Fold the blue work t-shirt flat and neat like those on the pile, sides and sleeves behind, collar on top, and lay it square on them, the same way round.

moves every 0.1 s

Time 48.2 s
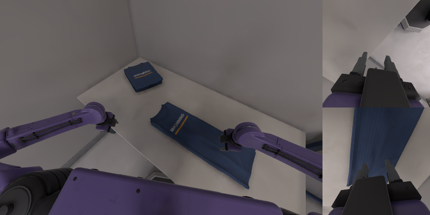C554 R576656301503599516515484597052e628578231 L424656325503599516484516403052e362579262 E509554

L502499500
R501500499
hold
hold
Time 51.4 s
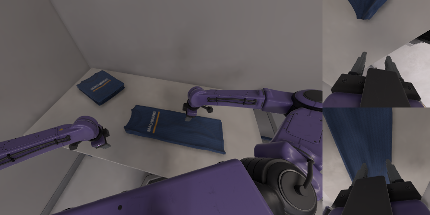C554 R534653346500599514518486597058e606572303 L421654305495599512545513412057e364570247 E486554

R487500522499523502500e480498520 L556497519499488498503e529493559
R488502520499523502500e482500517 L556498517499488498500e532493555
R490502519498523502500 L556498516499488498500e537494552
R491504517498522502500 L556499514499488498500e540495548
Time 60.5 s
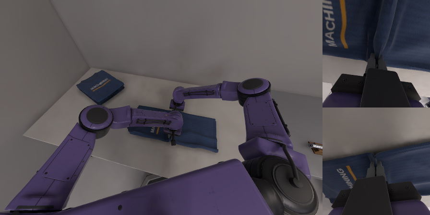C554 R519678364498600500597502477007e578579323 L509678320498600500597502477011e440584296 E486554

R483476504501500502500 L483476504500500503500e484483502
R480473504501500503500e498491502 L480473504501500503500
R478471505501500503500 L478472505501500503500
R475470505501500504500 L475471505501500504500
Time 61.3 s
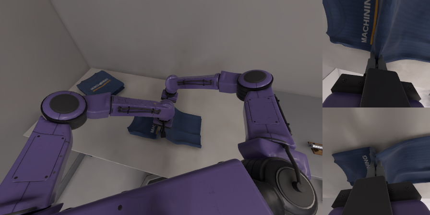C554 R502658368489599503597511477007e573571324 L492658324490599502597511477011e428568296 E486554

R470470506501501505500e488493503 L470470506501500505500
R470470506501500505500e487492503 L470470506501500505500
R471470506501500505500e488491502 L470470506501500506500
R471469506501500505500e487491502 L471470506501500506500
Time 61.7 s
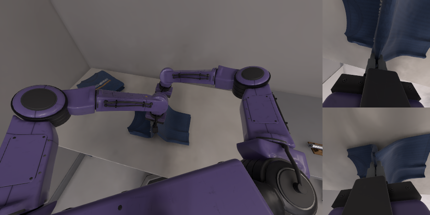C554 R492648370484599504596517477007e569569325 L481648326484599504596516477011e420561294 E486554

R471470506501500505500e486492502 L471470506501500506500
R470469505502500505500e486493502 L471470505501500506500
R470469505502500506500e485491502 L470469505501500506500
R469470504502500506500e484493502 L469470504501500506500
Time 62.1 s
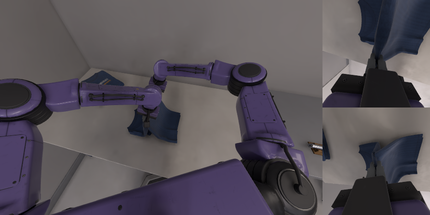C554 R482637372478597505595523477007e564566326 L471637328478597505595523478011e415553291 E486554

R469470504501500506500 L468470504501500506500
R468470504501500506500 L468470503501500506500
R468470504502500506500 L468470503501500507500
R469470502502500507500 L469470502501499507500
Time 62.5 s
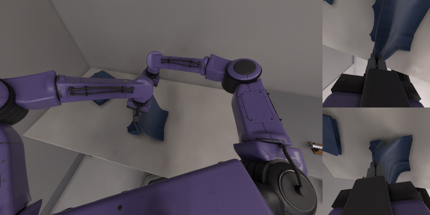C554 R470627374471596507593529478007e558563326 L460626330471595507593530478011e409546286 E486554

R470469502502500507500 L470469501501500507500e488482485
R471468501502500507500 L472468501501500507500e488483485
R473468501502500506500 L474468501501500507500e490483485
R475467500502500507500 L476467500501500507500e494482485
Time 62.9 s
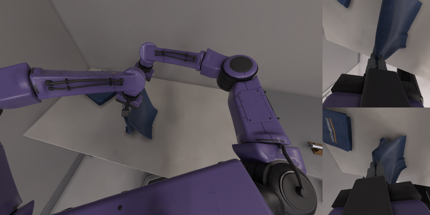C554 R460616374464593509590537478007e552560325 L450615330464593508590537479011e405540280 E486554

R478466499502500507500 L478466499502500507500e495481484
R481464498502500507500 L480464498502500507500e497481484
R483464498502500507500 L482464498502499507500e499481484
R483464497501500507500 L484464497501499507500e501481484
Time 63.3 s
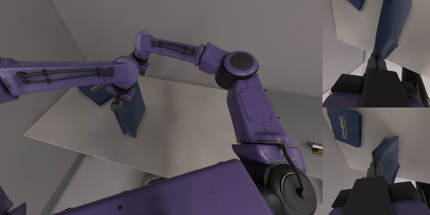C554 R453603374457589511587545479007e549556325 L443603330457590510587544480011e403533274 E486554

R484464497501500506500 L485464497501500507500e502482484
R486466496501500506500 L486465496501500506500e502483485
R488468496502500506500 L488468496501500506500e502484485
R490470496502500505500 L490471496501500505500e503486487
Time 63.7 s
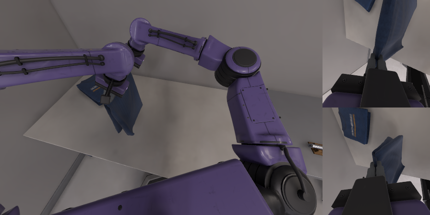C554 R449592372451586512584551480007e548553323 L438591328451586511584550480010e403527269 E486554

R492473496501500505500 L492474496501500505500e504488489
R494477497501500504500 L494477497501500504500e504490490
R495480498501500504500 L495480497501499504500e504491492
R496484498 L496484498501499504500
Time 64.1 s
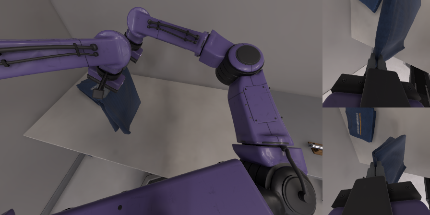C554 R446584371447584513581555481007e547550322 L436583327447584512582554481010e404523265 E486554

R497487498500500502500 L497487498
R498491498500500502500 L498491498500500502500
R499494499 L499494499
L500497499500500501500
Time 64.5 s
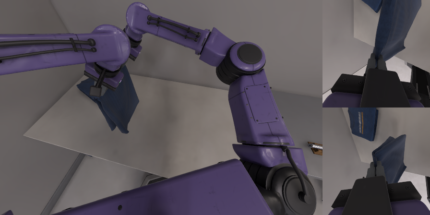C554 R446581371445583513580556481007e547549322 L435580327445583512581556481010e405522264 E486554

R500498500
hold
hold
hold
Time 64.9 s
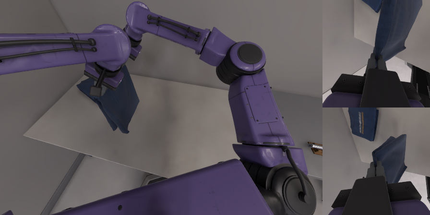C554 R446580371445583513580556481007e547549322 L435580327445583512580556481010e405521263 E486554

hold
hold
hold
hold
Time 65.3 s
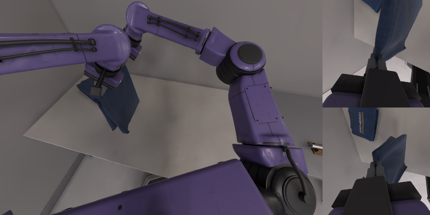C554 R446580371445583513580556481007e547549322 L435580327445583512580556481010e405521263 E486554

hold
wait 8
R501500500
R502500500 L501499500 B500500502
R503500501500501500500 L502499501500501500500 B500500504
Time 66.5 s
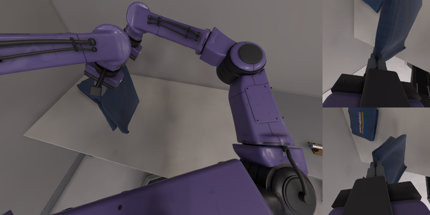C554 R446581371445583513580556481007e548549322 L435580327445583512580556481010e405521263 E486554

R504499501 L503500501 B500500507
R504499501 L503500502 B500500509
R506499502500501500500e506503501 L504500502500501501500 B500500511
R509500503500502500500 L506499503500502501500 B500500513
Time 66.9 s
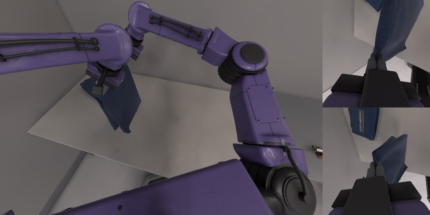C554 R448580372446583514580556480007e549549322 L437580328445583513580556480010e406521264 E486554

R512500504500503500500 L509500504500503500500 B500500515
R515500504500503500500 L511500506500503500500 B500500516
R517499505500503500500 L513500506500503500500 B500500517
R520499505500503500500 L514499507501504500500 B500500519
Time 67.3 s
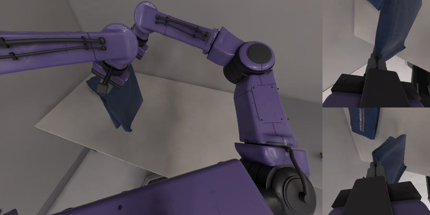C554 R453580373446583516580556477007e554549322 L441580330446583515579556477010e409522266 E486554

R522499506500504500500 L515499507501504500500 B500500521
R523500505500505500500 L516500508501505500500e508504509 B500500522
R525500506500505500500e522502498 L518500508500505501500e510505510 B500500523
R527500506500505500500 L519500509500505501500 B500500524
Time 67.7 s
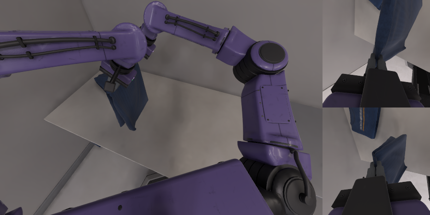C554 R461580375447583519578556472007e561548321 L446580332446583518578557473010e412523270 E486554

R529500506500505500500 L520499509500505500500 B500500524
R530499506500505500500 L522499509500505500500 B500500524
R531499505500506500500 L523500508501506500500 B500500524
R531499505500506500500e525502494 L523500508501506500500 B500500525
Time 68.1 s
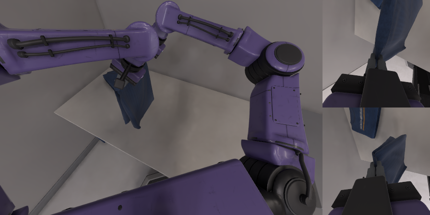C554 R472580377449583522576556467007e569548319 L454580336448582522576557468010e417524273 E486554

R531500504500506500500 L523500507501506500500 B500500525
R531500504500505500500 L523499507500506500500e513506510 B500500524
R532500503500505500500 L523500507500506500500 B500500523
R532500503500506500500 L523500507500506500500 B500500522
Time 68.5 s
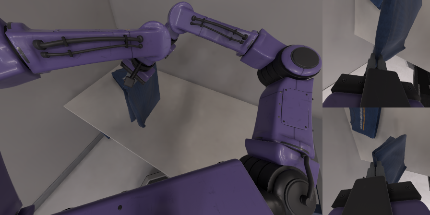C554 R483580379450583526573556462007e578549316 L462580338450583525574556462010e422525276 E486554

R531499502500506500500 L523500506501506500500 B500500521
R530499501500506500500 L522499505501506500500 B500500520
R528499500500505500500e521505491 L521499504500505500500 B500500518
R526499500500505500500 L520499504500505500500 B500500517
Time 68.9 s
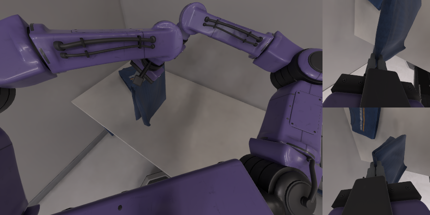C554 R493580379452583529570556457007e585549313 L470580340452583528571556457010e427527278 E486554

R525500500500504500500 L519500504500504501500 B500500515
R523500500500504500500 L517500504501504501500e511505505 B500500513
R521500500500504500500 L516500503501504500500 B500500511
R518500499 L514500502500504500500 B500500509
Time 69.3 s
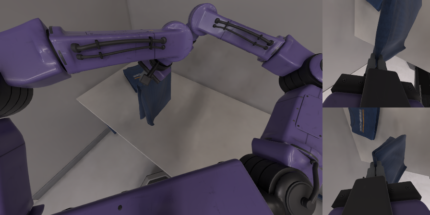C554 R501580379453583532568556453007e591550310 L476580342453582531569557454010e431528279 E486554

R515499499500503500500 L511500501500503500500 B500500507
R513499499 L509499501500502500500 B500500505
R510499499500502500500 L508499501501502500500
R508500499 L507499501
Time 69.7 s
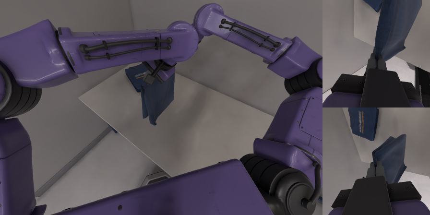C554 R506580379454583533567556451007e594551308 L479580342454583532567556452010e434529279 E486554

R507500499500501500500 L505499500
L504500500500501500500
R503499500500501500500
hold
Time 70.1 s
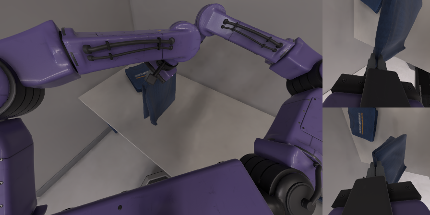C554 R507580379455583533567556451007e595551308 L481580342454583533567556451010e435529280 E486554

hold
hold
hold
hold
B500500501
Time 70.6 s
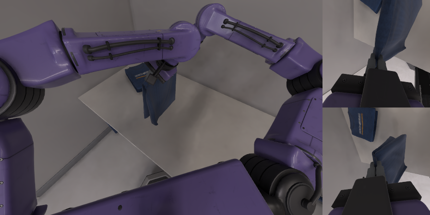C554 R507580379455583533567556451007e595551308 L481580342454583533567556451010e435529280 E486554

B500500508
B500500521
R498500500 B500500535
L497500500 B500500548
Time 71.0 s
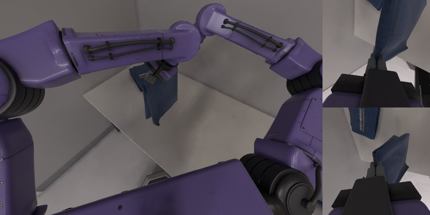C554 R507580379455583533566556451007e594551308 L481580342454583533567556451010e434529280 E486554

R496500500 B500500559
B500500567
R498499499 L498499499 B500500573
B500500576
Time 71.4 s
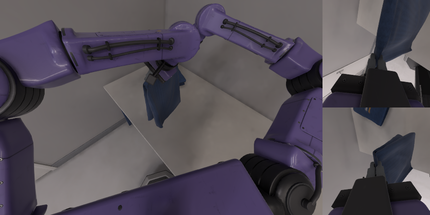C554 R507581379455583533566556450007e595551308 L480580342454583533567556451010e435529280 E486554

R499499499 B500500577
B500500575
B500500570
L500500499500499500500 B500500563
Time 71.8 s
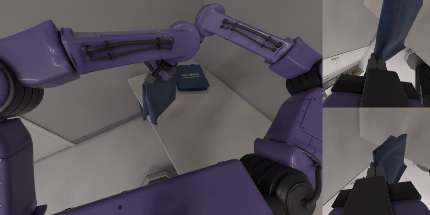C554 R507580379455583533566556450007e595551308 L480580342454583533567556451010e435529279 E486554

B500500553
R502499499 B500500542
L502499499 B500500529
R503499499 B500500515
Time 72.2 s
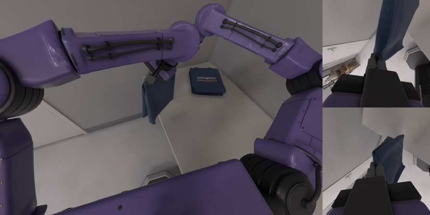C554 R507580379455583533566556450007e595551308 L480580342454583533567556451010e435529280 E486554

R503500499 L503499500 B503500504
B510500499
B520500499
B530500499
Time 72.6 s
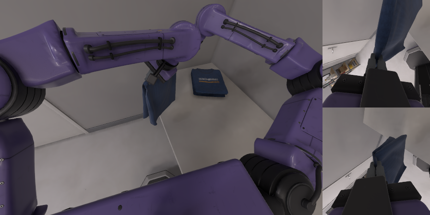C554 R507580379455583534566556451007e594551309 L481580343454582533567557452010e434529281 E486554

B540500500
B549500500
R499501503 B556500500
B561500499
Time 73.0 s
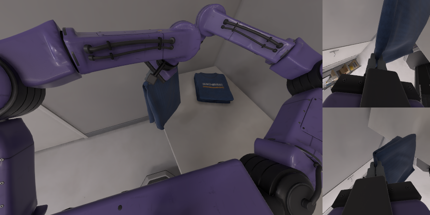C554 R507580379455583533566556451007e595551308 L481580343454583533567556451010e435529280 E486554

B565500499
B569500499
B570500499
B570500499
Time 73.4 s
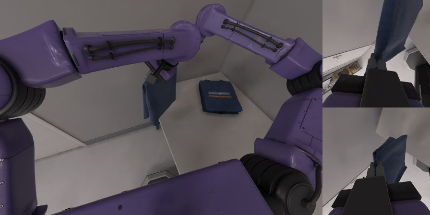C554 R507580379455583533566556450007e595551308 L481580342454583533567556451010e435529280 E486554

B568500499
B564500500
L500499498501500500500 B559500500
B553500500
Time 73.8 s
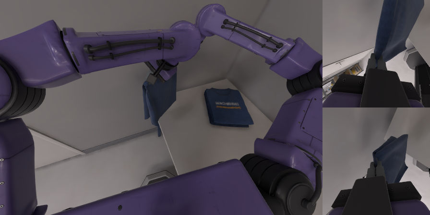C554 R507581379455583533566556450007e595551307 L481580342454583532567556451010e435529279 E486554

B545500499
B536500500
B526500500
B516500500
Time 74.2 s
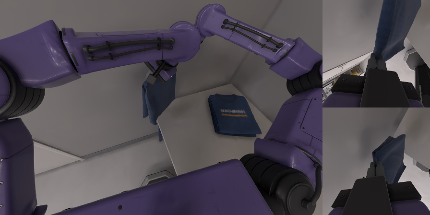C555 R507581379455583533566556450007e595551306 L481581342454583533567556451010e435529278 E486554

hold
hold
hold
hold
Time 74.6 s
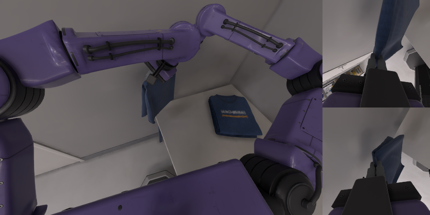C554 R507580379455583533566556451007e595551308 L481580343454583533567556452010e435529280 E486554

hold
hold
hold
hold
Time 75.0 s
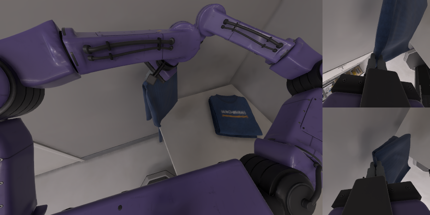C554 R507581379455583533566556450007e595551307 L481580342454583533567556451010e435529279 E486554

hold
hold
hold
hold
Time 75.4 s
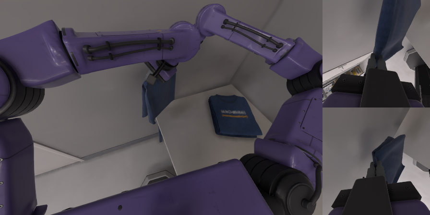C554 R507580379455583533566556450007e595551308 L481580342454583533567556452010e435529280 E486554

hold
hold
hold
hold
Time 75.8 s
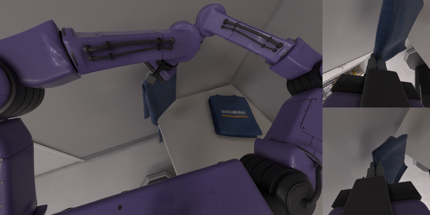C554 R507580379455583533566556450007e595551308 L481580342454583533567556452010e435529280 E486554

hold
hold
hold
hold
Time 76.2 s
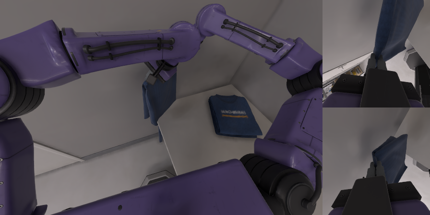C554 R507580379455583533566556450007e595551308 L481580342454583533567556452010e435529280 E486554

hold
hold
hold
hold
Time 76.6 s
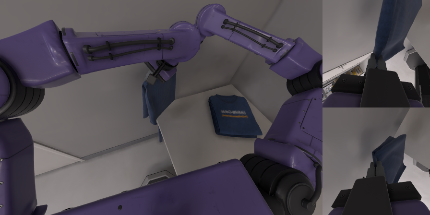C554 R507580379455583533566556450007e595551308 L481580342454583533567556452010e435529280 E486554

hold
hold
hold
hold
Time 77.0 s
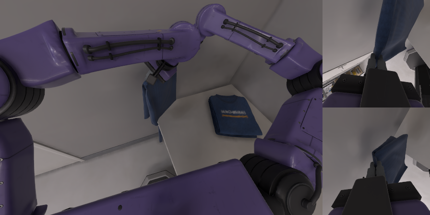C554 R507580379455583533566556450007e595551308 L481580342454583533567556452010e435529280 E486554

hold
B501500497
B504500490
B507500479
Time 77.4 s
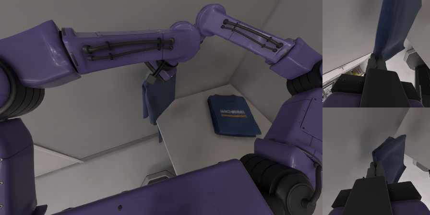C554 R507580379455583533566556451007e595551308 L481580343454583533567556452010e435529279 E486554

L501500501 B511500469
R502501501 B514499459
L502500501 B518499450
R502500500 B520499443
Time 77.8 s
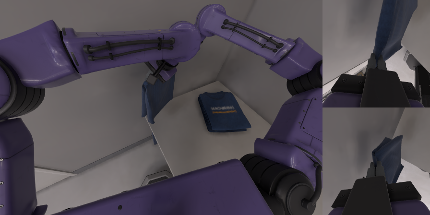C554 R508581379455583533566556451007e594551309 L481580343454583533567556452010e434529277 E486554

R502499500 L502500500 B523499436
B525498429
B527498424
B528498422
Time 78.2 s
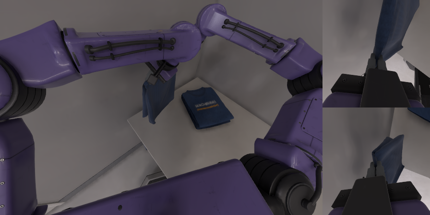C554 R508580379455583533567556451007e594551309 L481580343454583533567556452010e434529277 E486554

L501499500500501500500 B529498420
B529498418
B529498418
R501499499500501500500 B528498419
